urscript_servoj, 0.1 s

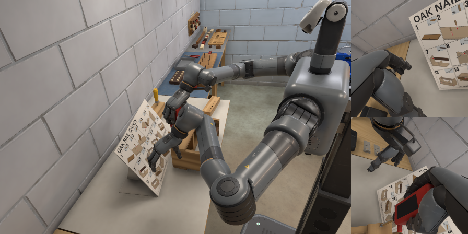R joints 66 28 -56 105 64 -63 13, 523 153 302, 5 9 -99, 35 93 11, 32, tips -1 19 121, 25 63 123, 6 72 124, -14 68 121. L joints 20 79 -34 137 37 -98 106, 481 319 231, 1 0 -100, -65 -76 0, 96, tips 16 10 123, 29 -102 125, 6 -104 124, -18 -104 121. Torso joints 774. Base. Camera 53 839 892, 47 -68 -57, -85 -52 -8
servoj([1.1555, 0.4971, -0.9792, 1.8262, 1.1123, -1.1036, 0.2356]) # right
rq_move(169) # right
set_thumb([-0.001, 0.019, 0.121]) # right
set_index([0.025, 0.063, 0.123]) # right
set_middle([0.006, 0.072, 0.124]) # right
set_ring([-0.014, 0.068, 0.121]) # right
servoj([0.3528, 1.3744, -0.5917, 2.3830, 0.6523, -1.7139, 1.8477]) # left
rq_move(0) # left
set_thumb([0.016, 0.010, 0.123]) # left
set_index([0.029, -0.102, 0.125]) # left
set_middle([0.006, -0.104, 0.124]) # left
set_ring([-0.018, -0.104, 0.121]) # left
set_torso([0.774])
set_base([0.000, 0.000, 0.0000])

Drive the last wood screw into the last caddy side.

servoj([1.1472, 0.4916, -0.9918, 1.8137, 1.1023, -1.1001, 0.2438]) # right
rq_move(209) # right
set_thumb([0.020, 0.072, 0.098]) # right
set_index([0.023, 0.040, 0.113]) # right
set_middle([0.006, 0.052, 0.118]) # right
set_ring([-0.013, 0.059, 0.119]) # right
servoj([0.3585, 1.3698, -0.5953, 2.3745, 0.6531, -1.7132, 1.8429]) # left
set_thumb([0.017, 0.010, 0.122]) # left
set_index([0.028, -0.103, 0.125]) # left
